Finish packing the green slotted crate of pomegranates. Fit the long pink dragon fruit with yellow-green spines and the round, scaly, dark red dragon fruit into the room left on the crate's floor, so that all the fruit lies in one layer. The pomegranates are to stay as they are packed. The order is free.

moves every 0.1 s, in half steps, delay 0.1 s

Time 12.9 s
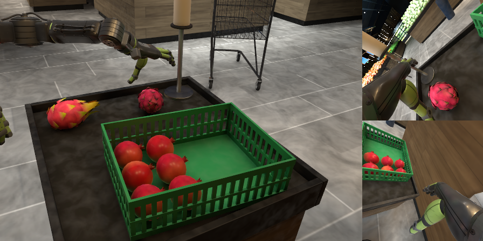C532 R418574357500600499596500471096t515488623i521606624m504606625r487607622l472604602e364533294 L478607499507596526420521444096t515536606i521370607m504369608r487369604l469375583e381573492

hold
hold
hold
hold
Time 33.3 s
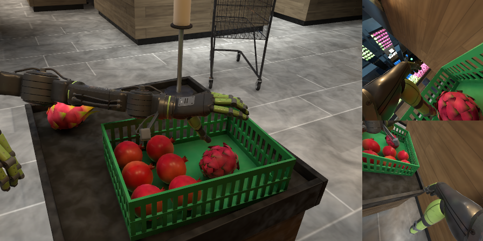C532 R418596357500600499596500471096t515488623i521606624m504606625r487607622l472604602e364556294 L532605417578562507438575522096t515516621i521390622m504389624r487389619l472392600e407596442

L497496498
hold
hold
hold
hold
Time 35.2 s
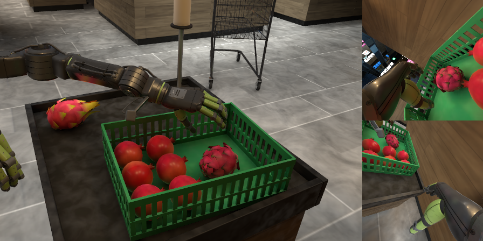C532 R418596357500600499596500471096t515488623i521606624m504606625r487607622l472604602e364556294 L520611427557581513423547543077t515499625i521408626m504407625r487407622l473409608e404583461

L475512520517512525500t500494500i500502500m500502500r500501500
L477516521516510527500t500501500i500501500m500501500
L480520516516510527500t500496500i500503500m500502500
L482526512515512524500t500502500i500499500m500499500
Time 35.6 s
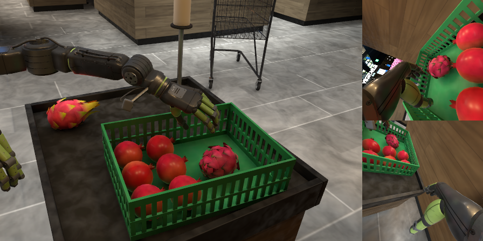C532 R418596357500600499596500471096t515488623i521606624m504606625r487607622l472604602e364556294 L515615432542589518420526555073t515497625i521409625m504409625r487408622l472408608e404581459

L488532507513510520500i500499500
L492536505510506514500i500499500m500499500
L494538501
L497538501
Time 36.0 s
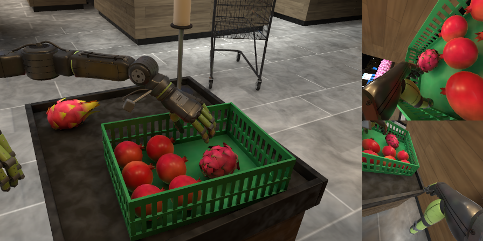C532 R418596357500600499596500471096t515488623i521606624m504606625r487607622l472604602e364556294 L513624433533592523421514560075t515498625i521408626m504408625r487408622l472408608e406583454

L498534499500500500500
L499530494
L505516489500502496500
L511504483498504492500
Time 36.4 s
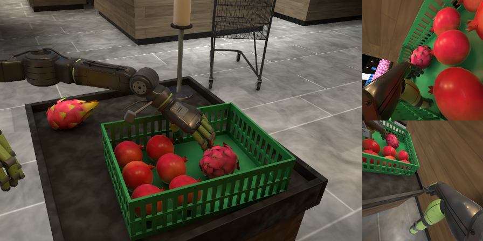C532 R418596357500600499596500471096t515488623i521606624m504606625r487607622l472604602e364556294 L514631432534591522422514561075t515498625i521408626m504408625r487408622l472408608e406587453

L512496482498504489500
L512492482499504487500
L512492477497504486500
L514492475497502486500
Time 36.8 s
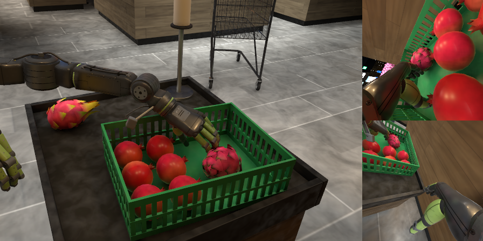C532 R418596357500600499596500471096t515488623i521606624m504606625r487607622l472604602e364556294 L518630428543588519425522563074t515498625i521410626m504408625r487408622l472408608e407589450

L514490475497500486500i501498500
L514486475497498486500
L515486474497496486500
L516486472498494484500
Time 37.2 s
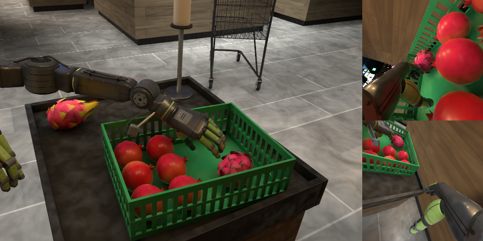C532 R418596357500600499596500471096t515488623i521606624m504606625r487607622l472604602e364556294 L522628423551584518427531561075t515498625i521408626m504408625r487408622l472408608e407590446

L516486472495494485500
L516488468495492485500
L516490465497490486500i500499499
L513488468499490487500
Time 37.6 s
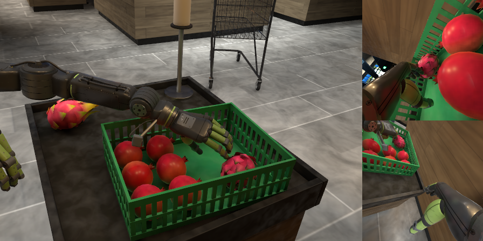C532 R418596357500600499596500471096t515488623i521606624m504606625r487607622l472604602e364556294 L527626417559579519427540556075t515498625i521408626m504408625r487408622l472408608e408591438

L505482484
L494478501499498497500i500499500
L486466515e497472553
L481464519e495470559
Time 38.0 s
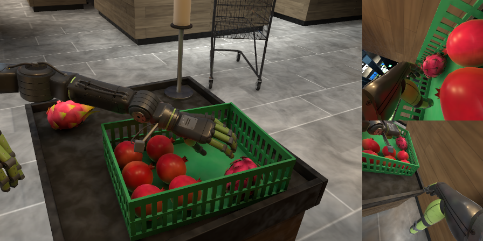C532 R418596357500600499596500471096t515488623i521606624m504606625r487607622l472604602e364555294 L527621416561576521427543553075t515498625i521408625m504408625r487408622l472408608e408588440

L484476511
Li500501500
L497498498
hold
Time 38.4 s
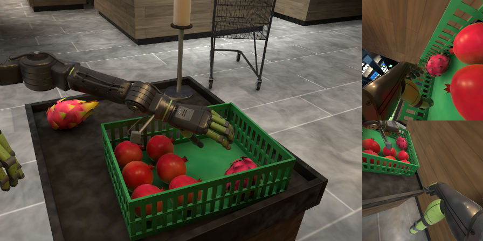C532 R418596357500600499596500471096t515488623i521606624m504606625r487607622l472604602e364555294 L526619417561577521427543553075t515498625i521408625m504408625r487408622l472408608e408585445

hold
hold
L488468500t500503499i500497500m500497500r500497500l500496498
L480438501t500514498i500489500m500485500r500486500l499488494
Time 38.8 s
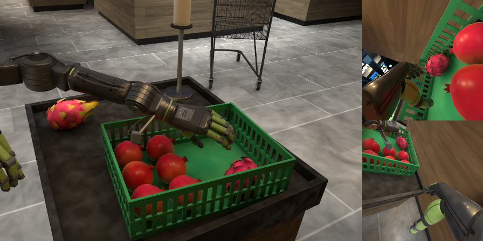C532 R418596357500600499596500471096t515488623i521606624m504606625r487607622l472604602e364555294 L525617418561577521427543553075t515499625i521408625m504408625r487407622l473408608e408584447

L470414507t500522494i500474492m500477495r500476493l500480489
L457410511499502502500t500521493i500477491m500482494r500479493l499478486
L436428521497506505500t500515493m500486493r500487493
L416452534497510508500t499508495r500494497e458472602
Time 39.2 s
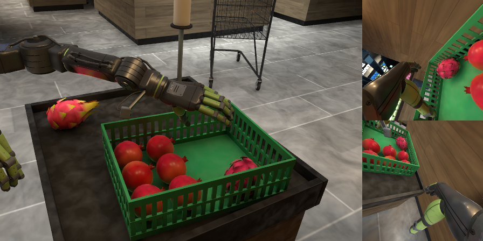C532 R418596357500600499596500471096t515488623i521606624m504606625r487607622l472604602e364555294 L516600420560578519428543554096t515522618i521383617m504386620r487383615l472386595e403576461

L406472542496514509500e450482603
L402484544494516513500t500501499m500498499r500498499l500499499e445490596
L402494544493516515500
L402496544493518515500
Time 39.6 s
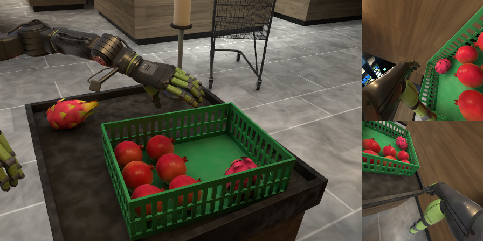C532 R418596357500600499596500471096t515488623i521606624m504606625r487607622l472604602e364556294 L496596429556582510431540560096t515525616i521381616m504381618r487380614l472385594e391574482

L404498542495520516500
L405498543494520517500
L404498545494520517500
L404498545495520518500
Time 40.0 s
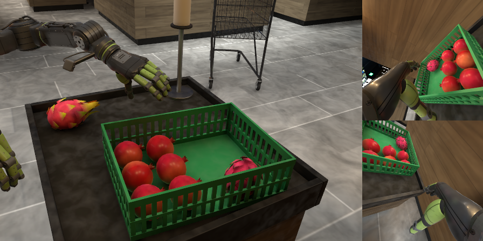C532 R418596357500600499596500471096t515488623i521606624m504606625r487607622l472604602e364556294 L475596438548588498436536568096t515525616i521381616m504381617r487380613l472385594e376577497

L405496543494522520500
L405496543494522520500
L405498543495522518500
L407498545495522518500
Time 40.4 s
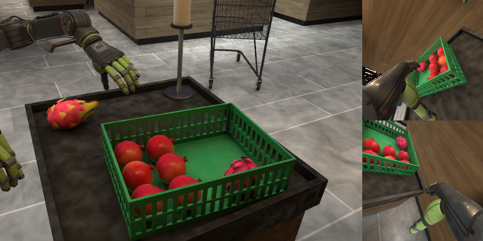C532 R418596357500600499596500471096t515488623i521606624m504606625r487607622l472604602e364556294 L454596447535593489444531577096t515525616i521381616m504381617r487380613l472385594e362580506

L407500545497520519500
L406504542498520518500
L406508542496518517500
Re502500504 L408512543497518515500e440522516
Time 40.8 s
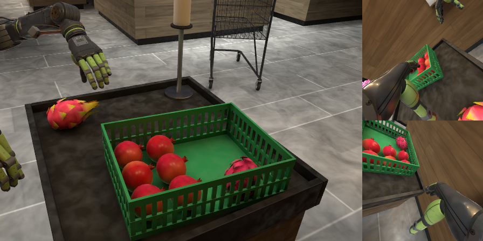C532 R418596357500600499596500471096t515488623i521606624m504606625r487607622l472604602e364556294 L433597456522596482452526584096t515525616i521381616m504381617r487380613l472385594e348583510

L408520543500516514500e437526512
L413528539499514513500
L427534532498512511500
L443534525499508509500
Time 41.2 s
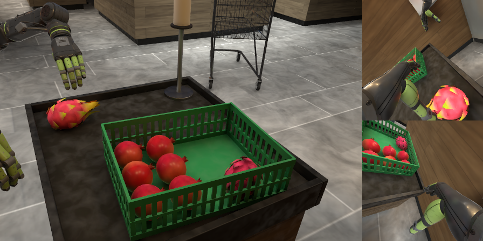C532 R418596357500600499596500471096t515488623i521606624m504606625r487607622l472604602e364556294 L415603464512597480459524588096t515525616i521381616m504381617r487380613l472385594e334588512

L468520513
L489506502501502503500
hold
hold
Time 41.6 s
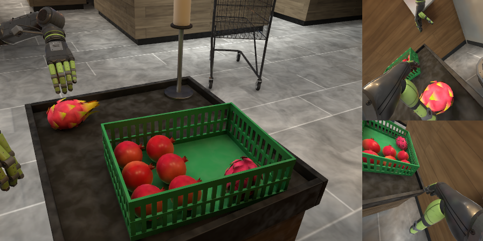C532 R418596357500600499596500471096t515488623i521606624m504606625r487607622l472604602e364556294 L410606466509597480460523589096t515525616i521381616m504381617r487380613l472385594e331589513

hold
hold
L501498498
L503500499
hold
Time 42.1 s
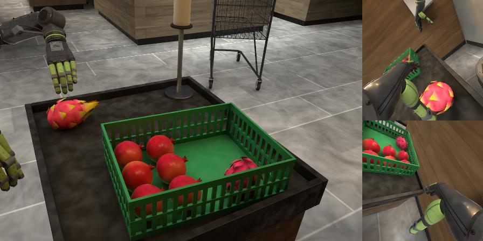C532 R418596357500600499596500471096t515488623i521606624m504606625r487607622l472604602e364556294 L411607466509597480460522589096t515525616i521381616m504381617r487380613l472385594e331589513

hold
hold
L499524497500502500500
L499554497
L498574499500504500500
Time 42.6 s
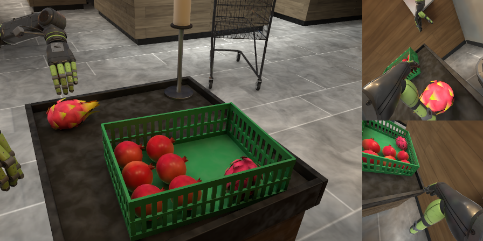C532 R418596357500600499596500471096t515488623i521606624m504606625r487607622l472604602e364556294 L411611466509597479461522589096t515525616i521381616m504381617r487380613l472385594e330589513

L498580499e491510499
L497572498500502500500
L497556498
L498544499
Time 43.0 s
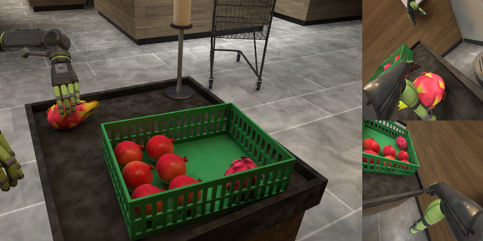C532 R418596357500600499596500471096t515488623i521606624m504606625r487607622l472604602e364556294 L411627466508597479463522590096t515525616i521381616m504381617r487380613l472385594e328590512

L498534499
L499518497
hold
hold
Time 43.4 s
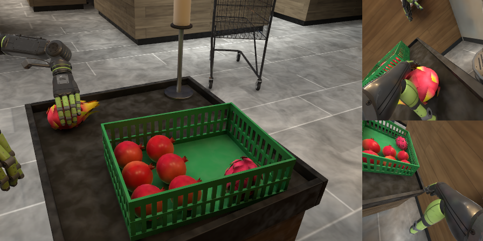C532 R418596357500600499596500471096t515488623i521606624m504606625r487607622l472604602e364556294 L411633466508597479463523590096t515525616i521381616m504381617r487380613l472385594e328590512

L500498500
hold
Lt500498501i500505503m500505503r500505503l500505504
Lt500495503
Li500505503m500505503r500505503l500505504
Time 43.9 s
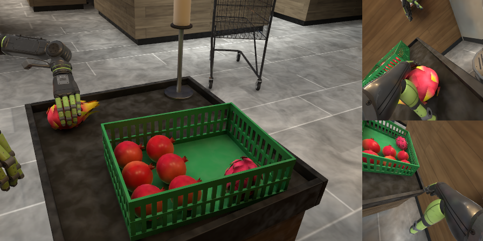C532 R418596357500600499596500471096t515488623i521606624m504606625r487607622l472604602e364556294 L411633466508597479463522590096t515523617i521385618m504384620r487383616l472390598e328590512

Li500504503m500505503r500504503l500509506
Lt500498501i500500501m500504503r500503503
Lt500498501i500499499m500504503r500504503
Lt500498502m500505503r500505503l500504502
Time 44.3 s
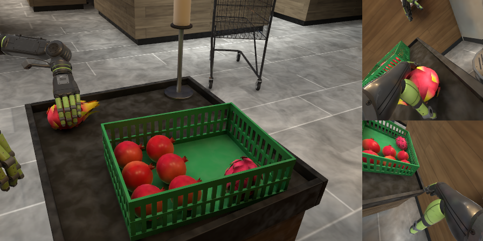C532 R418596357500600499596500471096t515488623i521606624m504606625r487607622l472604602e364556294 L411633466508597479463523590096t515519619i521385620m504389623r487388619l472398604e328590512

Lt500496503m500506502r500506503l500504502
Lt500495503m500506501r500506502
Lt500492503i500499499m500505500r500506501l499495497
Lt500492503m500506501r500505500
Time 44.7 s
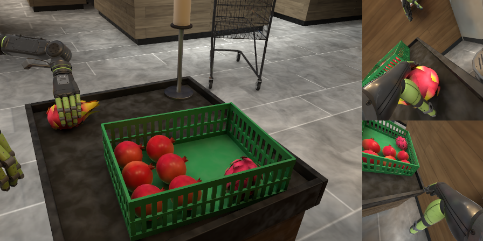C532 R418596357500600499596500471096t515488623i521606624m504606625r487607622l472604602e364556294 L411633466508597479463522590096t515514622i521385618m504396625r487395622l472400605e328590512

Lt500498501m500506501r500505500
L499498497i500498499m500501500r500505500l500496498
Lt500486503i499504502m500504500r500497500
Lt501468504i499512504m500508500l500499500
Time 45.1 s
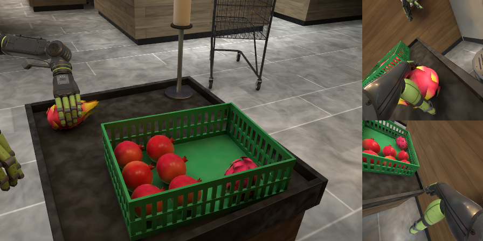C532 R418596357500600499596500471096t515488623i521606624m504606625r487607622l472604602e364556294 L411633466508597479463522590096t515511623i521384618m504398625r487399622l472394601e328590512

Lt501456503i499519506m500512501l500503502
Lt500464501m501516500r500504501
Lt500465500i500519506m501522499r500506501
Lt499467500
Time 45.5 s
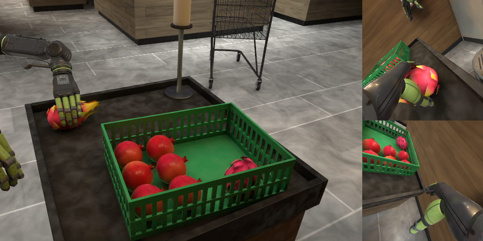C532 R418596357500600499596500471096t515488623i521606624m504606625r487607622l472604602e364556294 L411633466508597479463523590089t516498626i521390620m503398625r487397622l472396603e328590512

Lr500505501l500502501
Lr500505501
L498494499
L498478499t498466500l500498499
L501454498
L502426497499496497500
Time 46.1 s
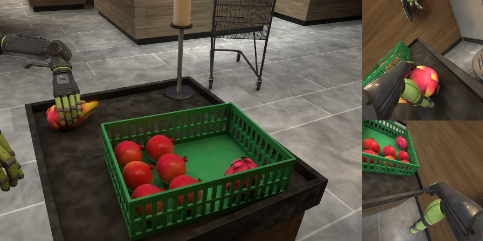C532 R418596357500600499596500471096t515488623i521606624m504606625r487607622l472604602e364556294 L411631466508597479462522590089t516500626i521392621m503399625r487399622l472397603e328590513

L506404494499492497500
L515396491498486499500i499516504m501520499l500502501
L529398485498482499500e533494500
L546410480498480496500
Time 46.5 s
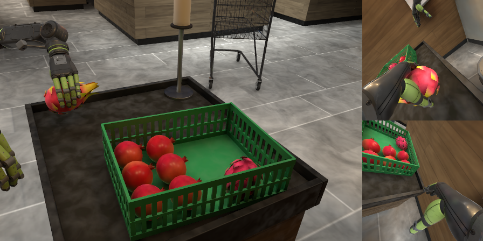C532 R418596357500600499596500471096t515488623i521606624m504606625r487607622l472604602e364556294 L413611465511597479456524587089t515500626i521392621m503400625r487399622l472397603e332589513

L563422472498478496500l500498499
L578440465498476496500
L587456461498474496500
L591470459496472495500
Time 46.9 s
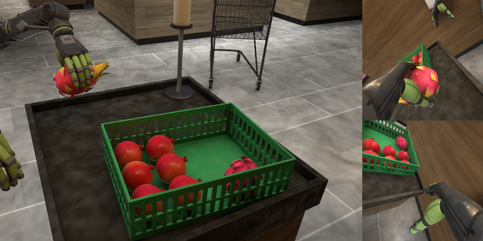C532 R418596357500600499596500471096t515488623i521606624m504606625r487607622l472604602e364556294 L428597459516597479442526577089t515500626i521392621m503400625r487399622l472396602e346584511

L592482457497472493500i500515504l500502501
L593490455497472493500
L595494457497470493500e568482472
L594496458500470493500t498466500l500498499e564478467
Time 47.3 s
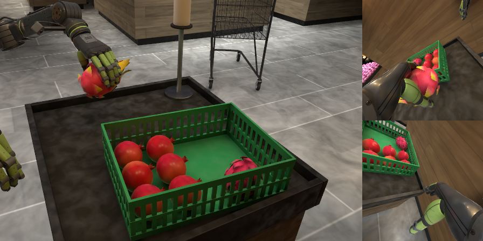C532 R418596357500600499596500471096t515488623i521606624m504606625r487607622l472604602e364556294 L449594450522596481428529563089t515500626i521392621m503400625r487399622l472398603e362580506

L594496458500470493500e566480464
L595494457500468493500e569480456
L592496457500470493500r501504501l500501501
L595494457501470491500
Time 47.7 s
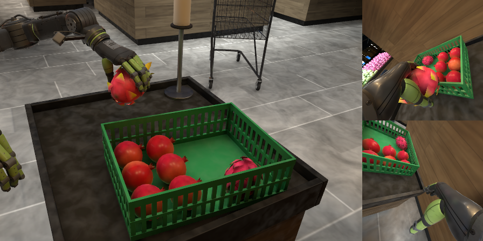C532 R418597357500600499596500471096t515488623i521606624m504606625r487607622l472604602e364556294 L471594441529595486416532544089t514500626i521392621m503400625r487399622l472396602e377576496

L594496458501470491500
L594496458501472491500
L594498458502474494500
L594500458502476494500e565486406
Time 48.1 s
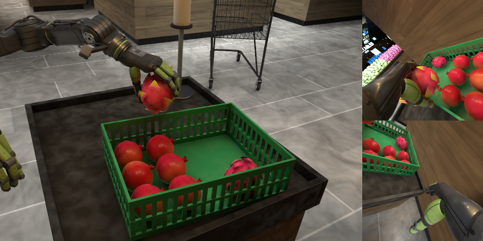C532 R418596357500600499596500471096t515488623i521606624m504606625r487607622l472604602e364556294 L492594433535593492410536526089t514500626i521392621m504400625r488399622l472397603e393573480

L594502458503476492500e559492398
L589508462503480492500e554496390
L583516463503482495500i499514504m501520500r500504501
L564524475503486495500
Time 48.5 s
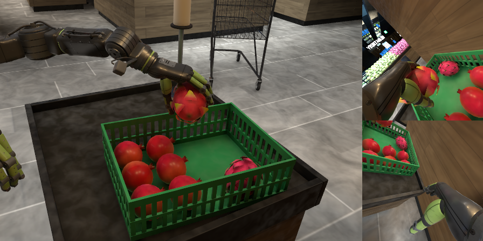C532 R418596357500600499596500471096t515488623i521606624m504606625r487607622l472604602e364556294 L513597424538593497408538511089t514500626i521392621m504400625r488399622l472397603e404572457

L542532482503490495500
L520522494
L504506500
L498494503502498497500
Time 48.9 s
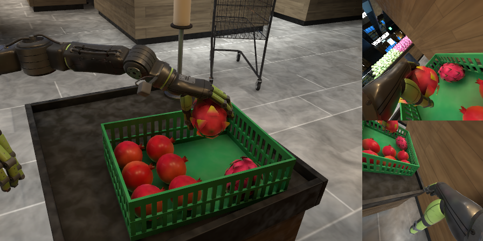C532 R418596357500600499596500471096t515488623i521606624m504606625r487607622l472604602e364556294 L521603420539592500408539506089t514500626i521392621m504400626r487399623l472397603e407575446

Lt500467500m501521499
L496494500
L496496500
L497518501501500503500
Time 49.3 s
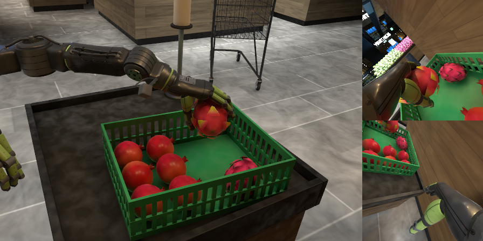C532 R418596357500600499596500471096t515488623i521606624m504606625r487607622l472604602e364556294 L521603421540592501408540505089t515500626i521392621m504400626r487399623l472397603e407576446

L500548500501500506500
L500574500
L500586500501500503500
L497580501
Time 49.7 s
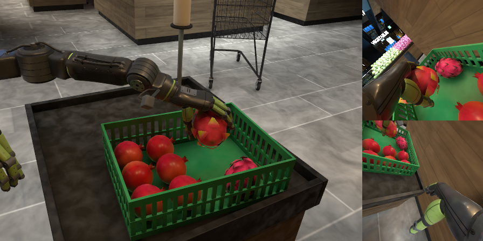C532 R418596357500600499596500471096t515488623i521606624m504606625r487607622l472604602e364556294 L522616421537593501407537505089t515500626i521392621m504400626r487399623l472397603e408583443

L497560498
L496542500500500500500
L494530498
L494514498
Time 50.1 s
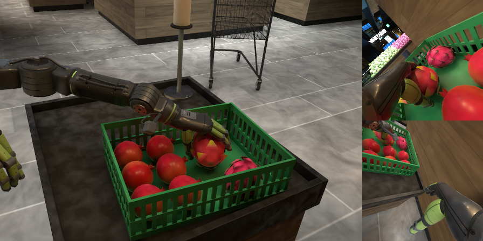C532 R418596357500600499596500471096t515488623i521606624m504606625r487607622l472604602e364556294 L522630421536593501407536505089t515500626i521392621m504400626r487399623l472397603e408589440

hold
Lt498468500i500514504
hold
L496500500500500500500t498473501i500512504m501517500
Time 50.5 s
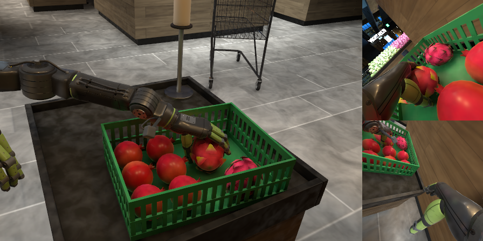C532 R418596357500600499596500471096t515488623i521606624m504606625r487607622l472604602e364556294 L522631421536593501407536505089t515500626i521392621m504400626r487399623l472397603e408589440

Lt499489501i500505501m501508500r500501500
Lt500501500i500499500m500499500r500499500l500499500
Lt500502500i500498498m500497500r500497500l500497498
Lt500503500i500496497m500496500r500495499l500496497
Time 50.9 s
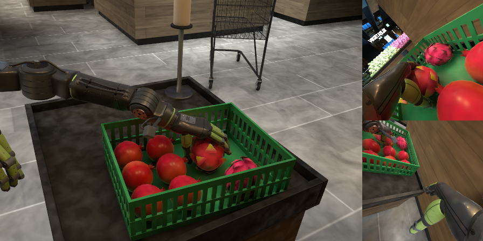C532 R418596357500600499596500471096t515488623i521606624m504606625r487607622l472604602e364556294 L522631421536593500407536505096t515504625i521388620m504397626r487397622l472397603e408590440

Lt500512495i500490493m500489495r500490496l500492495
Lt500515493i500487492m500488494r500490495
Lt500515492i500489493
Lt500506497i500498500m500497499r501496497
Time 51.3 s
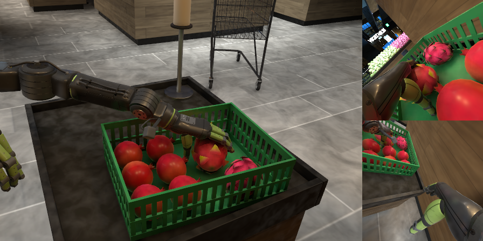C532 R418596357500600499596500471096t515488623i521606624m504606625r487607622l472604602e364556294 L522632421536593501407536505096t515519619i521376612m504385621r487386618l472391599e408590440

Lt501500500i500505505m500501501r500500499
L497494498t500498501i500509507m500502501r500501500
L497476498t500499500i500510507r500501501
L497450498m500501500
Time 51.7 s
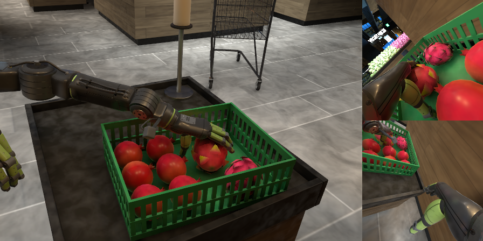C532 R418596357500600499596500471096t515488623i521606624m504606625r487607622l472604602e364556294 L522630421536593501407536505096t515520619i521383618m504386621r487386617l472390598e408589440

L494422501
Re502502501 L493404500e501450510
L490394501e495444511
L484392499
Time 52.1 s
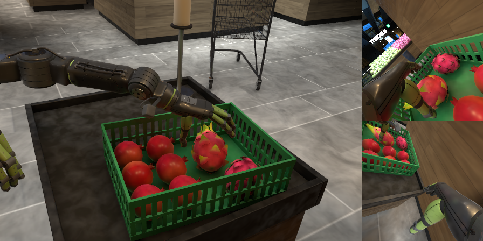C532 R418596357500600499596500471096t515488623i521606624m504606625r487607622l472604602e364556294 L522612421536593501407536505096t515519619i521387620m504386621r488386618l472390598e408579443

L471398500501500503500
L459404504500500504500
L439418506500502507500
L419436507500504512500
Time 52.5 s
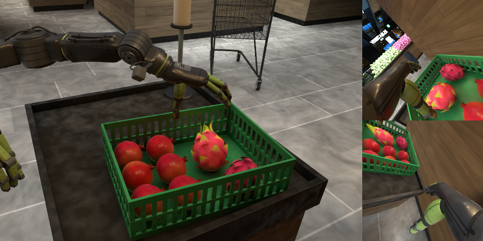C532 R418596357500600499596500471096t515488623i521606624m504606625r487607622l472604602e364556294 L513592422533594500406533506096t515519619i521387620m504386621r488386618l472390598e405569453

L406452509500506514500e466466578
L402466508499506516500e466474571
L399476509499504516500
L400478507499504516500
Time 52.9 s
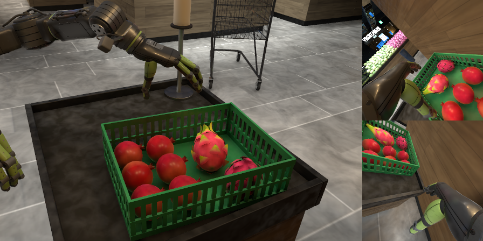C532 R418596357500600499596500471096t515488623i521606624m504606625r487607622l472604602e364556294 L492584424524597499403524509096t515519619i521387620m504386621r488386618l472390598e397564470

L413482506499504513500
L431486503499504509500
L458492502
hold
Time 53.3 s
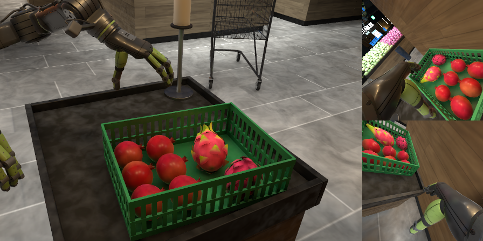C532 R418596357500600499596500471096t515488623i521606624m504606625r487607622l472604602e364556294 L477582425518598498402519511096t515519619i521387620m504386621r488386618l472390598e392564478

L497498498501500503500
hold
hold
hold
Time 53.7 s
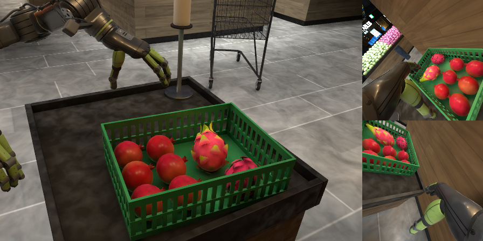C532 R418596357500600499596500471096t515488623i521606624m504606625r487607622l472604602e364556294 L477582425517599498402517511096t515519619i521387620m504386621r488386618l472390598e392564478

hold
hold
hold
hold
